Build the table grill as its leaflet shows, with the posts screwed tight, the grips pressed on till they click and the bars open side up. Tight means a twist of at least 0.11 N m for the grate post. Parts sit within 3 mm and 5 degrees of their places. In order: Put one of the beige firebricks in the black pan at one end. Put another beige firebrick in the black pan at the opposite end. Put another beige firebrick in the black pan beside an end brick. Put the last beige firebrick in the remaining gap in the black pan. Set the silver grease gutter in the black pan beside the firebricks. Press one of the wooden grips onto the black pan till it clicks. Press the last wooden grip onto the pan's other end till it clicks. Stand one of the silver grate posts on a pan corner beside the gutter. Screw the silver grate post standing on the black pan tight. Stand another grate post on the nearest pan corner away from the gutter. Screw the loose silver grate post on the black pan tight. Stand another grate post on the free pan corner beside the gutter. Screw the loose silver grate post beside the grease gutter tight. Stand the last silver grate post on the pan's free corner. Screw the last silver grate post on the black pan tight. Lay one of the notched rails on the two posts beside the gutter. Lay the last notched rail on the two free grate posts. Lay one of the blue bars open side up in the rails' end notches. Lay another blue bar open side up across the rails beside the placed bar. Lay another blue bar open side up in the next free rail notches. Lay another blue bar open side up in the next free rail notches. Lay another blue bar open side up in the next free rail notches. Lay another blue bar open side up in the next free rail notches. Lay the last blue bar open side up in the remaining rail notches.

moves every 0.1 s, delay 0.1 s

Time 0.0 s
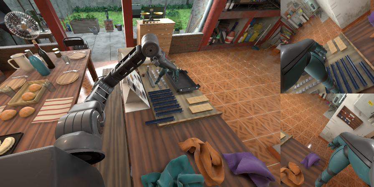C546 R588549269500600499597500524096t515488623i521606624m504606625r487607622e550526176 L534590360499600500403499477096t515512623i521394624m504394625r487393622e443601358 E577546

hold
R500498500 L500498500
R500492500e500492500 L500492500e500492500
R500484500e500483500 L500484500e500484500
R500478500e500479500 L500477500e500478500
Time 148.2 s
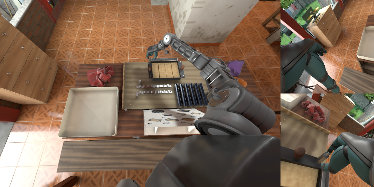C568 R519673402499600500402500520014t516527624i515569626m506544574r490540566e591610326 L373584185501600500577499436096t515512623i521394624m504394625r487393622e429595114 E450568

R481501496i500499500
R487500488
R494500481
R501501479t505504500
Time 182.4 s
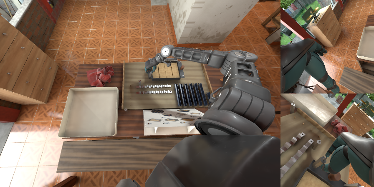C568 R515673366500600500401500486015t514525624i515566625m507544574r490540566e608594325 L373584185501600500577499436096t515512623i521394624m504394625r487393622e429595114 E450568

R509501483t504506500
R514501487t506508500
R516499500
R515499511t501500500
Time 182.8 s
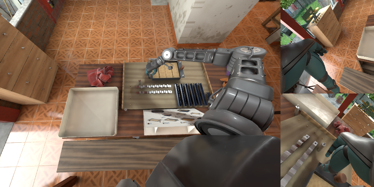C568 R518674360500600500401500486012t515527624i515566625m507544574r490540566e611587325 L373584185501600500577499436096t515512623i521394624m504394625r487393622e429595114 E450568

R507500517t499498500
R499500521
R493500521
R487501512i500492499
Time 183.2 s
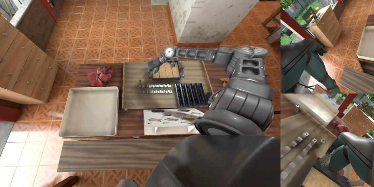C568 R521673365500600500401500485016t515527624i515572626m507544574r490540566e611588325 L373584185501600500577499436096t515512623i521394624m504394625r487393622e429595114 E450568

R483501498i500497500
R484500489
R493500483i500501500
R501500481e507483502
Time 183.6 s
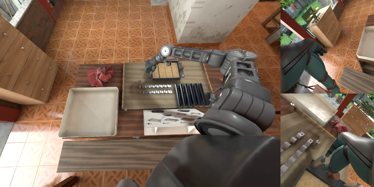C568 R515673366500600500401500486013t514526624i515566625m507544574r490540566e607594326 L373584185501600500577499436096t515512623i521394624m504394625r487393622e429595114 E450568

R510501482t505504500
R515500487t508507499
R516500500
R514499511t501501500
